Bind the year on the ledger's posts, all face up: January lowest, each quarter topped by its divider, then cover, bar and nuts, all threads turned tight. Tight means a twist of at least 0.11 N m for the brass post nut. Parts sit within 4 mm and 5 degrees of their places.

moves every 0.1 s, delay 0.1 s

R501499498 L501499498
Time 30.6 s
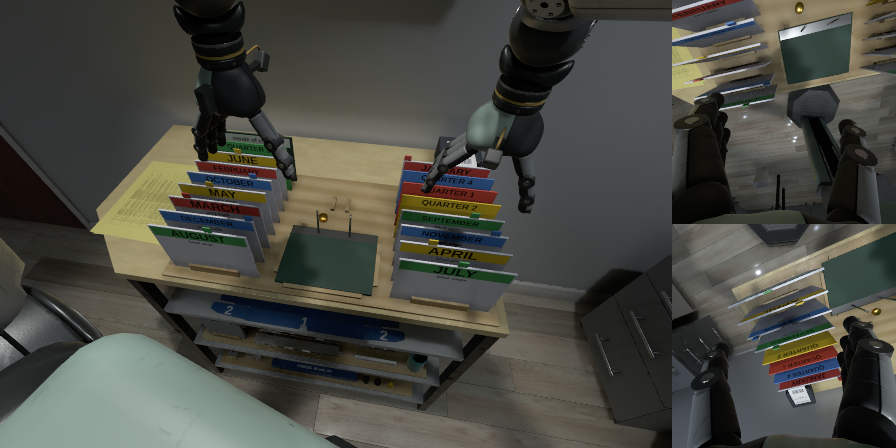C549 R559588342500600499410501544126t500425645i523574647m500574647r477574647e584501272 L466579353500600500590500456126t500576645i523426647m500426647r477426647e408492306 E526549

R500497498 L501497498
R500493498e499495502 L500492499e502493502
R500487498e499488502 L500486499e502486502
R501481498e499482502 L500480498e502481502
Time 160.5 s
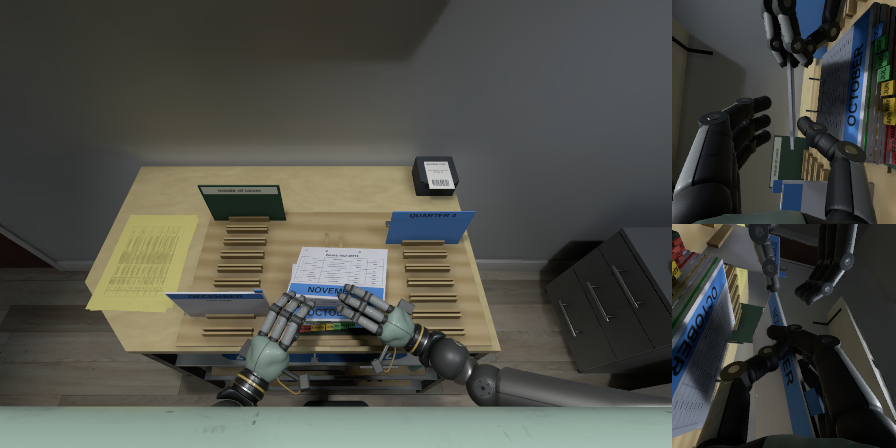C555 R506659312413488548498404471000t500497642i523492639m500511648r477503645e619613249 L484658307548505588503600493030t500525645i523477647m500477646r477478646e387617226 E500555

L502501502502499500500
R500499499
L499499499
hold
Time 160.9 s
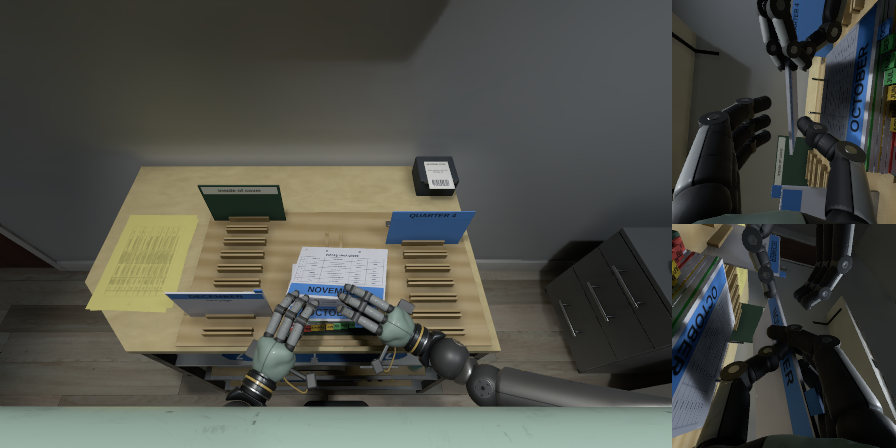C555 R506659312413488548498404471000t500497642i523492639m500511648r477503645e619613249 L486658308546501589503600497030t500525645i523477647m500477646r477478646e390620226 E500555

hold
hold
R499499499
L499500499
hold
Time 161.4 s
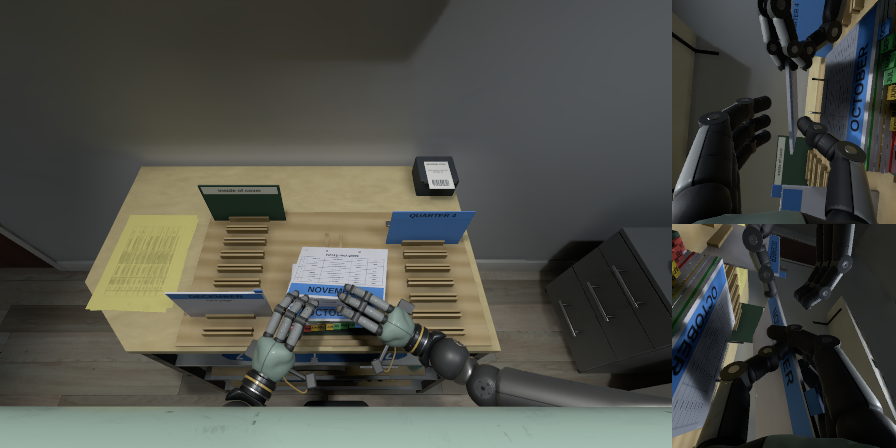C555 R506659312413488548498404471000t500497642i523492639m500511648r477503645e619613249 L486658308546501589503600497030t500525645i523477647m500477646r477478646e390620226 E500555

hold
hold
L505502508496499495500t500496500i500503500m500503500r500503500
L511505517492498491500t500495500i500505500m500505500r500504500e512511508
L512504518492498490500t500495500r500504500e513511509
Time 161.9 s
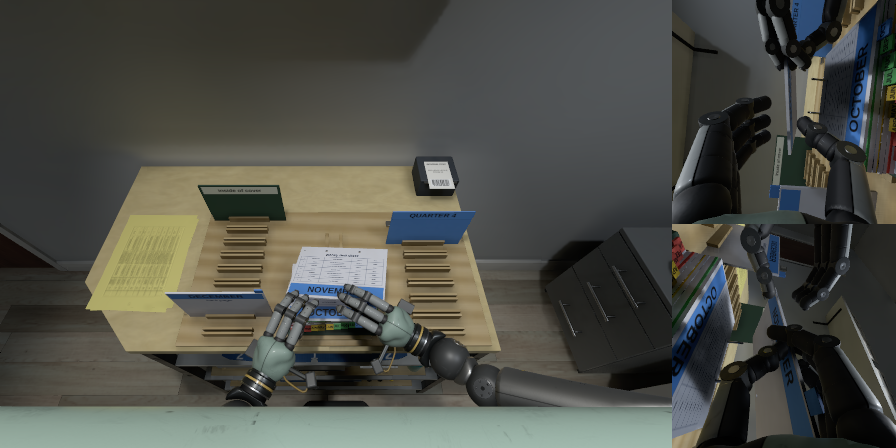C555 R506659312413488548498404471000t500497642i523492639m500511648r477503645e619613249 L486659309546502589506600494029t500524645i523477646m500477646r477478646e391620226 E500555

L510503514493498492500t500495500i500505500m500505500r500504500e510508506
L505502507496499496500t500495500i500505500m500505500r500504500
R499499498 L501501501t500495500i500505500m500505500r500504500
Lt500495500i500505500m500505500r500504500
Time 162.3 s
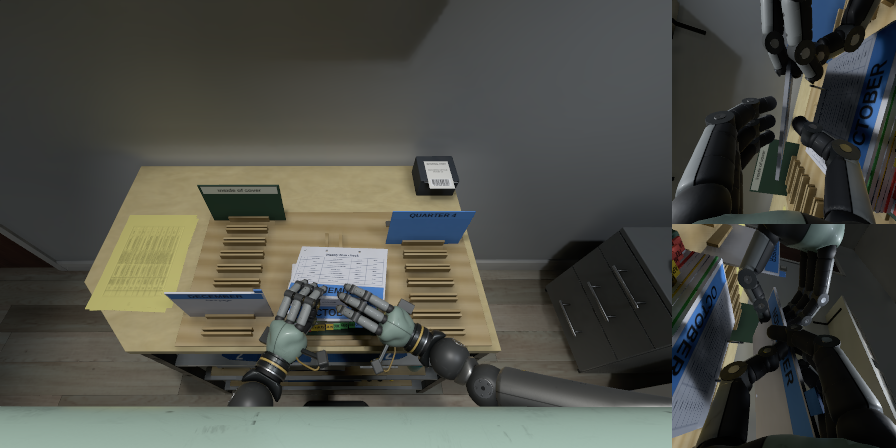C555 R506658312413488548498404471000t500497642i523492639m500511648r477503645e619613248 L490661315544506590517597485017t500518645i523483647m500483646r477483646e395624229 E500555

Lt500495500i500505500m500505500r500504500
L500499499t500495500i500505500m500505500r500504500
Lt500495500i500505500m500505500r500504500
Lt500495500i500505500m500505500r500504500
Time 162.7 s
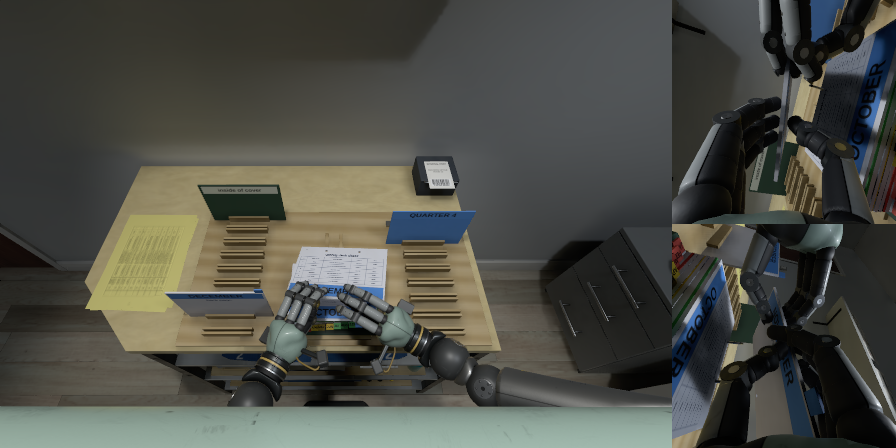C555 R506658311413488548498404471000t500497642i523492639m500511648r477503645e619613249 L490661316544506590517597485006t500513645i523489647m500489647r477488646e395624229 E500555

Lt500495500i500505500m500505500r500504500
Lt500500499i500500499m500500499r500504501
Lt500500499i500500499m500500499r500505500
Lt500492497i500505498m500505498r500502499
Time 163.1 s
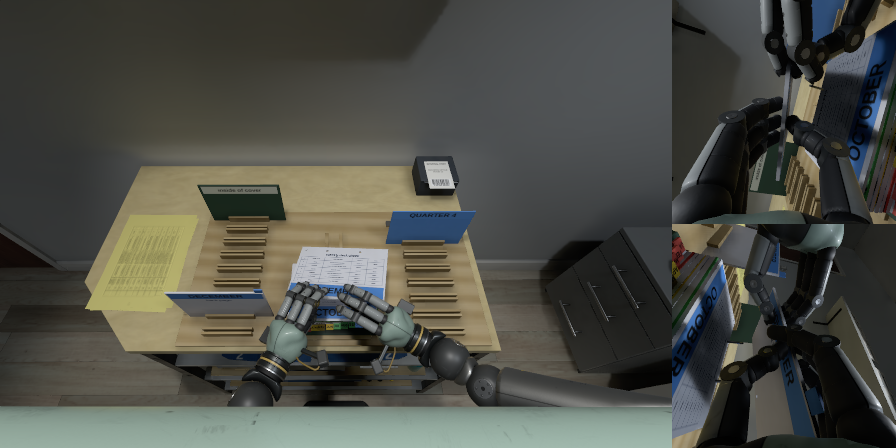C555 R506658312413488548497404471000t500497642i523492639m500511648r477503645e619613249 L490661316544506590517597485001t500510646i523491647m500492647r477491647e395624229 E500555

Lt500480490i500512495m500512495r500508495
R500499499500500500500t500511495m500476487r500494497 Lt500470482i500518492m500517492r500514492
Rt500504499m500490496r500498499 Lt500468479i500520491m500519491r500517491
Rt500499500m500500499r500501500
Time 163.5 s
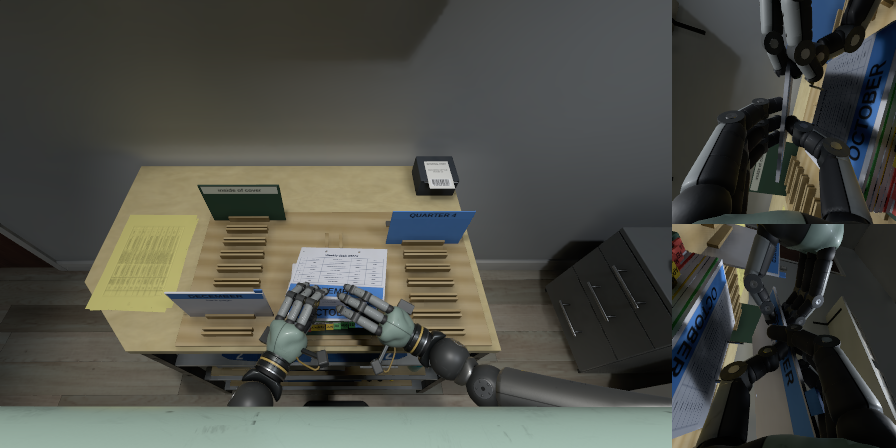C555 R506658311413488548497404471000t500497642i523492639m500512648r477503645e619613249 L490661316544506590517597485000t500508644i523492647m500493646r477493646e395624229 E500555

Ri500501500m500500499 Lt500470480m500519491
Ri500502500m500500499
Rt500499500r500501500 Li500520490
Rt500497500i500504501m500501500r500503500
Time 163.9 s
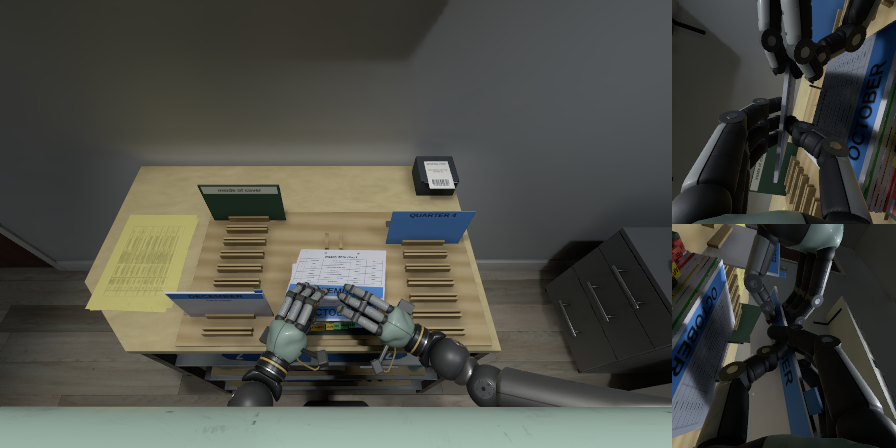C555 R506658311413488548497404471001t500495642i523492638m500514648r477504645e619613249 L490661316544506590517597485000t500508644i523492647m500493646r477493646e395624229 E500555

Rt500491501i500512504m500504499r500509500
Rt500487502i500517506m500505499r500510501
Rt500486502i500516506m500503499r500508501
Rt500492502i500512504m500499500r500505501
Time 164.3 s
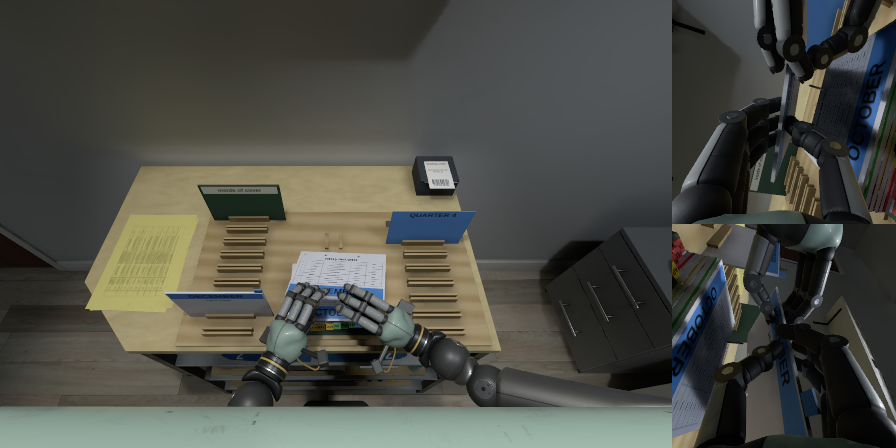C555 R506658311413488548498404471011t500488643i523503642m500517647r477511645e619613249 L490661316544506590517597485000t500507644i523493647m500493647r477493646e395624229 E500555

Rt500498501i500507502m500498500
Ri500504501
R500500499
Lt500471481m500520490
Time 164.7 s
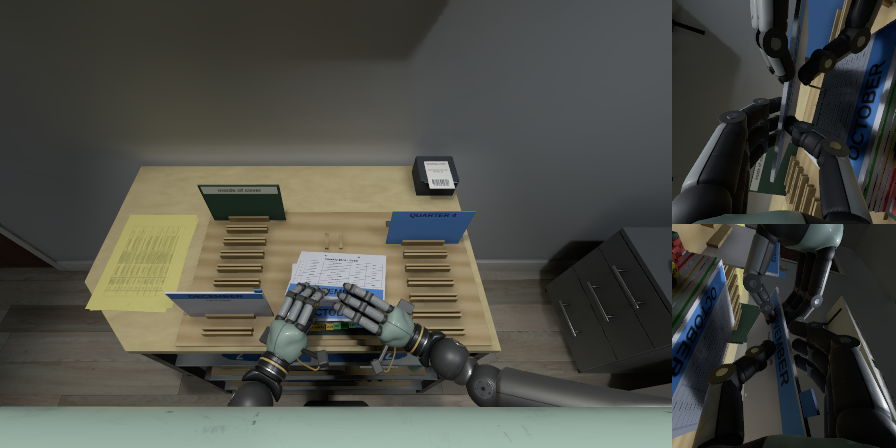C555 R506658311413488548497404471017t500481645i523515646m500517647r477516646e619613249 L490661316544506590517597485000t500507644i523493647m500493647r477492646e395624229 E500555

Ri500501500
R500499498
R503498495
R508496491
R512494486
R516492483e513487494
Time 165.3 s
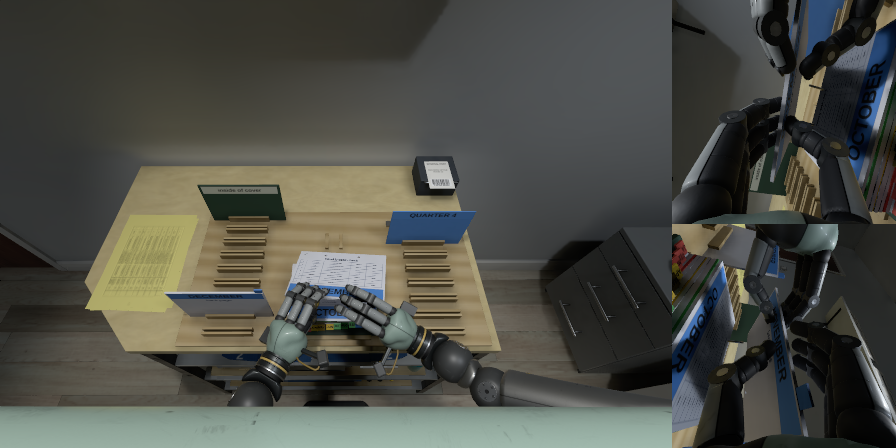C555 R508658310413488548497404471017t500482645i523516646m500517647r477516646e621612247 L490661316544506590517597485000t500507644i523493647m500493647r477492646e395624229 E500555

R518490480e516483493 L500500498502499500500
R521490479499500500500 L500501497504497501500
R523498480493499498500 L500502495505495503500
R527505483487499496500 L500503495507495504500
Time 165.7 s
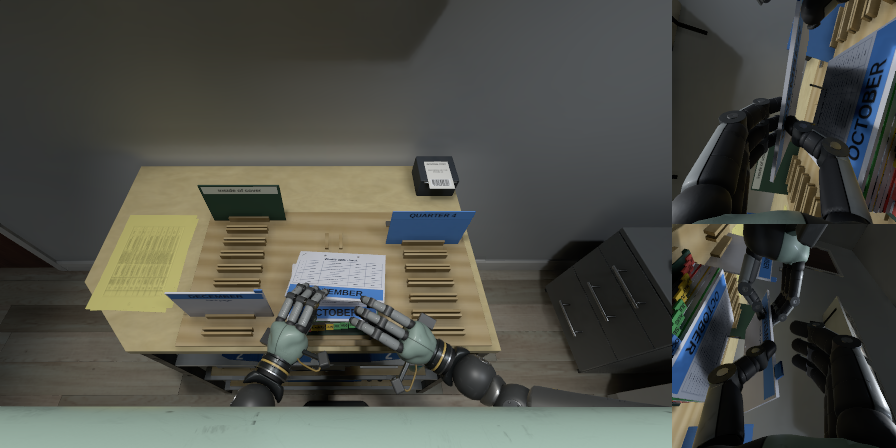C555 R516654302413489548497404472017t500482645i523516646m500517647r477516646e627605244 L490661315542504591516598488000t500507644i523493647m500493647r477492646e397625228 E500555

R531509489481499495500 L499506495508495505500
R534510498477499494500 L499507495508494504500
R533508513476500493500 L500506496506495503500
R530506527477501493500 L500505497505496503500
